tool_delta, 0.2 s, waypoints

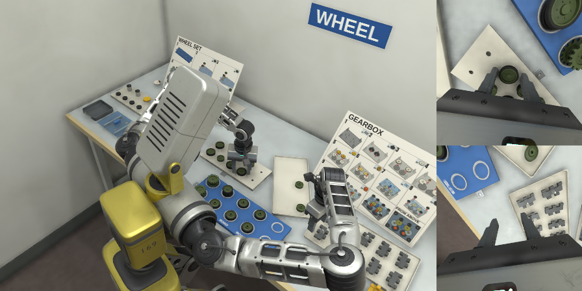R 315 924 635, 0 100 0, 78 0 63, 48. L 96 1017 946, 0 100 0, -99 0 14, 49. Base. Camera 1045, 0 68 73, 100 0 0

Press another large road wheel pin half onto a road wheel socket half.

R500500500 L500500500500500500460
